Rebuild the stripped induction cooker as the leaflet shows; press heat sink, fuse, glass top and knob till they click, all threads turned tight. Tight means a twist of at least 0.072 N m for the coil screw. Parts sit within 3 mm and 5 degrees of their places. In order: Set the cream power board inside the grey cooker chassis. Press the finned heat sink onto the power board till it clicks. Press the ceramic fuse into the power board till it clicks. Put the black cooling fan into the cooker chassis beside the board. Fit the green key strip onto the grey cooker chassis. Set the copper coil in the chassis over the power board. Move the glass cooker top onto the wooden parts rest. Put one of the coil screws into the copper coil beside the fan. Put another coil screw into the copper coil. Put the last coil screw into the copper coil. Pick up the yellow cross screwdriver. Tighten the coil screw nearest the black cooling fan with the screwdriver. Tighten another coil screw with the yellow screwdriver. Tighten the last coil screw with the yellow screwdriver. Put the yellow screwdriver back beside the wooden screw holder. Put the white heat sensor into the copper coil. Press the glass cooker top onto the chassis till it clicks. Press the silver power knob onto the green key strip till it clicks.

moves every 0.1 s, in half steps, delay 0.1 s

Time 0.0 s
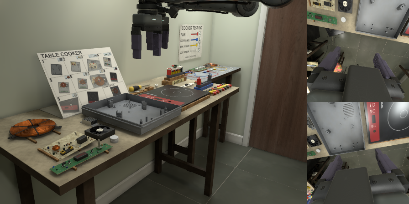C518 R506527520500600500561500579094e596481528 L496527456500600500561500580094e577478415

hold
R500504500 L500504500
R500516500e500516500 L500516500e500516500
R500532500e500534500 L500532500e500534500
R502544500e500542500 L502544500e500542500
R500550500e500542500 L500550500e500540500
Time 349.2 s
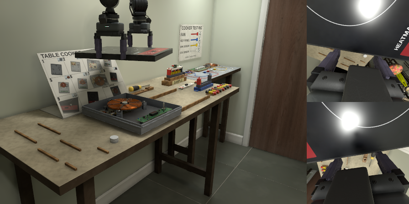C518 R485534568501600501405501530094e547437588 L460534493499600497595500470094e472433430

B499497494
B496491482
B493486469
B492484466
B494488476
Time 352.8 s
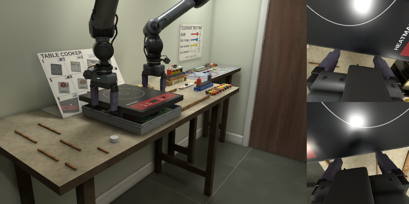C518 R503580539501600501420500560094e555468568 L455579476498600498580500440094e478455432

R485510481 L513514527507504497500
R486512479 L514518525
R483510481 L514516525
R483510481 L514514525
R483510481 L514512525
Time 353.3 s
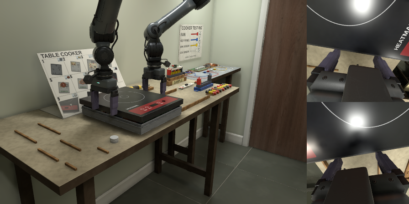C518 R503585539500600502420499560094e555470566 L455584476498600499580501440094e480458434

R483506481 L514510525
R483502481 L514508525
R483500481 L514506525
R481502480 L514506525
hold
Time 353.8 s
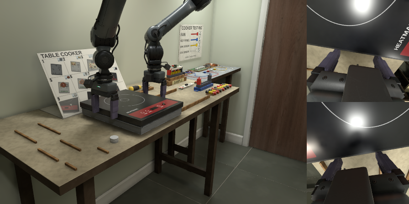C518 R503588539501600502420499560094e555472563 L455588476498600499580501439094e483462436

R481494480497502506500
hold
L514498523
hold
R481496480 L514500523
R481498480 L514502523
R484500479 L514504523
R484502479 L516506521
R484504479 L516508521
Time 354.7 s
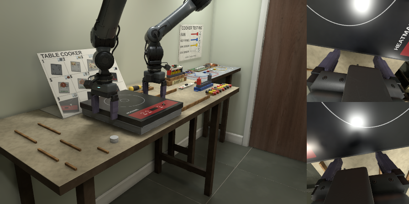C518 R503588539500600502420499561094e555472563 L455588476498600499580501439094e483462436

R486506479
L516508521
R484504479497502504500
hold
hold
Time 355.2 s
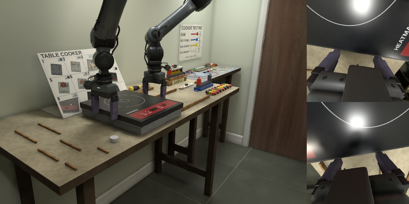C518 R503589539500600502420499561094e555472563 L455588476498600499580501439094e483462436

R484496479e491496494 L514498521
R481490480 L514492523
R481488480
hold
L512492525
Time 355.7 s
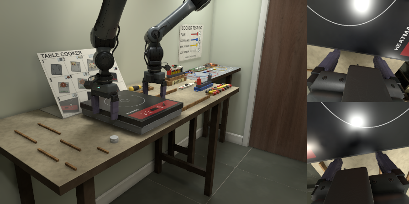C518 R503589539501600502420499560094e554471563 L455588476498600499580501440094e483462436

hold
L510492524
R485492485 L507494520
R489494492 L504496513
R494494499 L501496506
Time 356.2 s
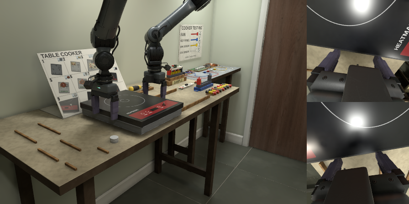C518 R503589539500600502420499560094e555471563 L455588476499600499580501439094e483462436

R499494504 L498494502
R501480506 L496478499e485476483
R504464509 L494458497
R501448504 L494444497
R502442502 L498446500
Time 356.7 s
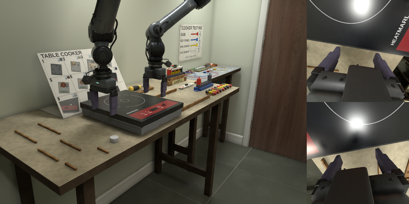C518 R504582540498600501421498561094e556469569 L454582476499600501579501439094e480458432

R500462500 L500466500
R502490500
L502500498
hold
R501500506 L503500493500496500460
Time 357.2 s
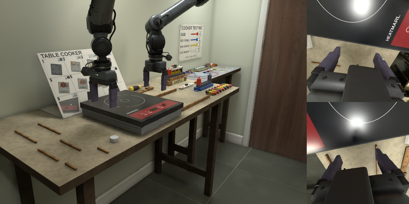C518 R504576540499600500421499561094e557466573 L454576476499600501579501439094e476452428

R512496533 L521502455500478500460
R523494561 L541506414500458500460
R526494576 L548508395500450498500e502498392
R526494576498500498500 L548508397500450498463e509494400
R526496578 L539516412500456500500
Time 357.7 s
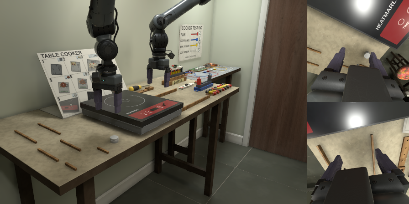C518 R508575554499600500421499561094e563464581 L463577457499600501594501467061e476452411

R525498572 L532526429500466500500
R516498544e512486521 L520530461500480498500
R504498513e499492506 L507526487
L498514500
hold
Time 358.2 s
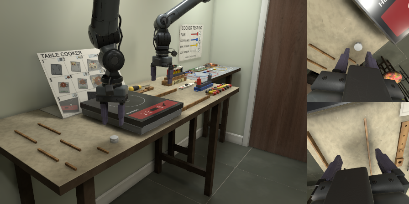C518 R512574566499600500421500561094e568460588 L468583444500600501599500488046e479455398

hold
R500500500
L500504500
L502524500
L502546498498502500500
L502556500
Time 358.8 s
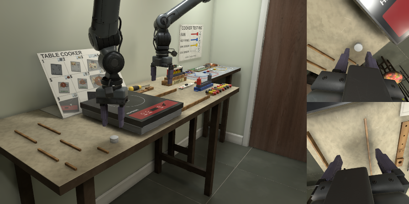C518 R513574566500600500421500561094e568460588 L468587444500600500599500488046e481459402

L502552500
L500538500
L500524498
L498512500
hold
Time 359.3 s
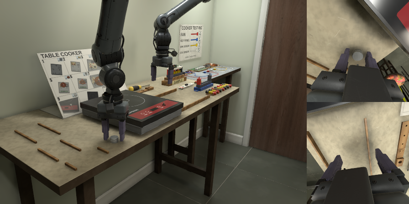C518 R513574566500600500421500561094e568460588 L469598444500600500599500487046e484465407

hold
hold
L500498500500500500460
L500500500500500500460
L500500500500500500460
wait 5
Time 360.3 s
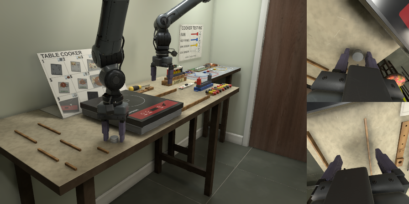C518 R513574566500600500421500561094e568460588 L468598444500600500599500487046e484465407

hold
L500500500500500500470
hold
hold
L500478500e488480490
L500438500e478454467
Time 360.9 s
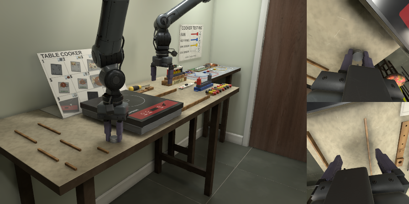C518 R513574566500600500421500561094e568460588 L469598444500600500599500487029e484465407

L505414507e477442459
L518414522e481450470
L538434548e487470495
L557458574e491494529
L570480592e496514556
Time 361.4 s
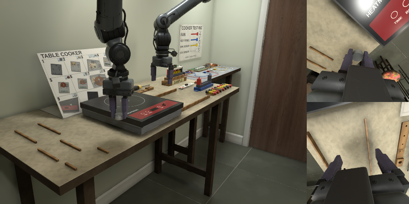C518 R513574566500600500421500561094e568460588 L474578451500600500599500487029e478453400

L575492598e501526569
L576498596e506530576
R500500500 L574500595e511530581
L574498595e517530585
L574498593e522528588
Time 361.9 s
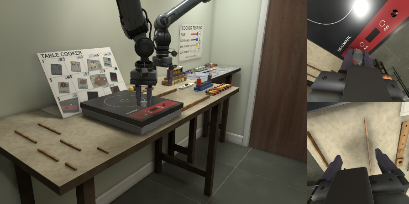C518 R513574566500600500421500561094e568460588 L495576478500600500599500487029e479460419

L574498593e530528591
L574498595e538526592
L555506573
L526518533
L504518503
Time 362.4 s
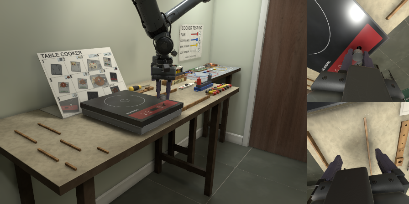C518 R513574566500600500421500561094e568460588 L513577501500600499599500487029e489468443

hold
L498502500
hold
hold
L502500500
L504502503498500500500
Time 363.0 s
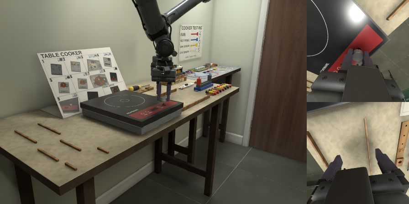C518 R513574566500600500421500561094e568460588 L513578500500600500599500487029e489468443

L503506505
L501508504
L500510500
L500510500
L500510500
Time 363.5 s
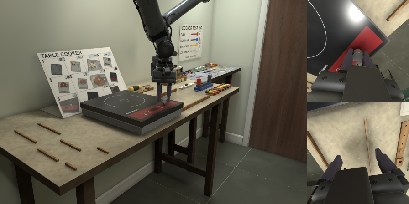C518 R513574566500600500421500561094e568460588 L514580501500600499599500487029e491469444

L500508500
L500506500
L500504500
hold
hold
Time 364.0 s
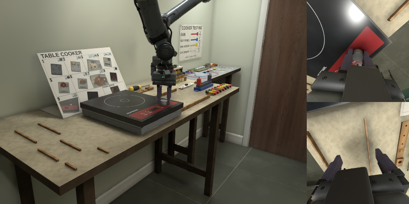C518 R513574566500600500421500561094e568460588 L514582501500600499599500487029e492470445

L500502500
L500504498
L500506498
L503508496
L503512496
L503514494
L503516494
L503516494
L503520493
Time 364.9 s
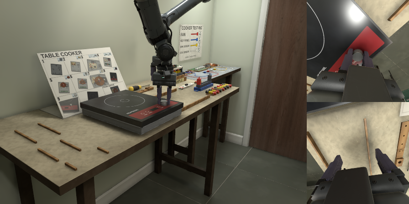C518 R512574566499600500421500561094e568460588 L514583501500600499599500487029e492470444

hold
L503520493
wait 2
L503514494
L503508496
L500502498
L500496500
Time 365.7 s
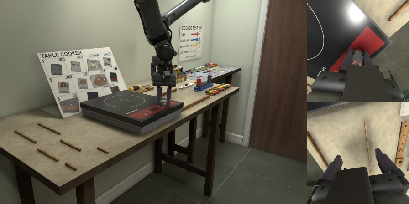C518 R513574566500600500421500561094e568460588 L514583501500600499599500487029e492471444

hold
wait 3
L500500500500500500510
L500500500500500500509
hold
hold
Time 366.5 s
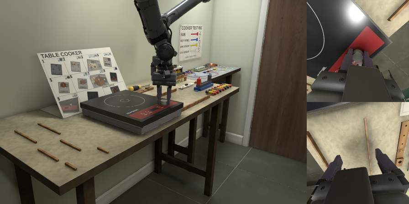C518 R513574566500600500421500561094e568460588 L514583501500600499599500487029e492470444

hold
hold
L500488502
L500468502
L498454500e480476496
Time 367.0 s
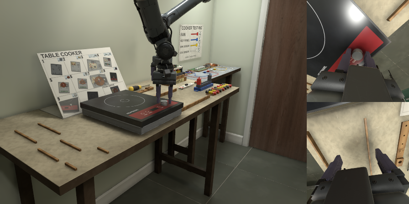C518 R513574566500600500421500561094e568460588 L514579501500600499599500487038e490469444

L498452500
L498464498
L500484498
hold
L502500502
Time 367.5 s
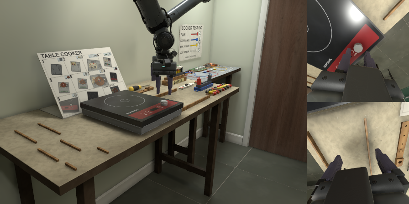C518 R513574566500600500421500561094e568460588 L513571501500600499599500487038e487465443

hold
L500500500
R502496498 L501498496
R519478497 L507482483
R535458496 L514464468
R543450498 L516458460
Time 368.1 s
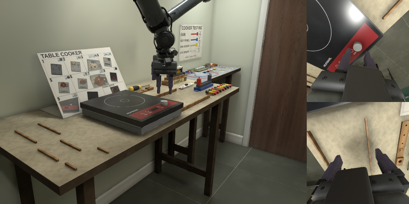C518 R515570566499600500421499561094e572457592 L515568498500600499599500487038e485464439

R543448496500500498500 L516458458
R543448496 L516458460
R540452495 L515460464
R525472497 L510476478
hold
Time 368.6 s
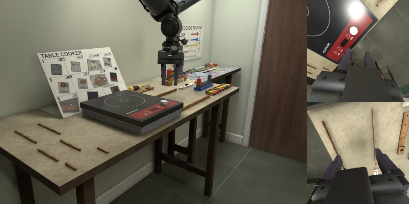C518 R527557564500600500421500561094e581452600 L519557488500600499599500487038e481460431

hold
hold
hold
L500500500
hold
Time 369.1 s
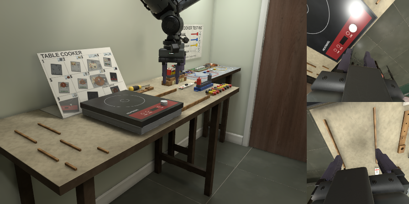C518 R527557564500600500421500561094e581452600 L519557487500600499599500487038e481460431

hold
hold
hold
hold
hold
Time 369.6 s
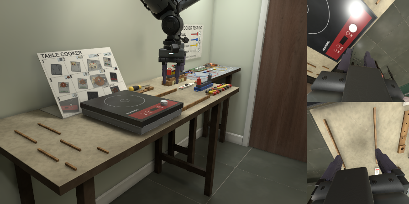C518 R527557564500600500421500561094e581452600 L519557487500600499599500487038e481460431

done
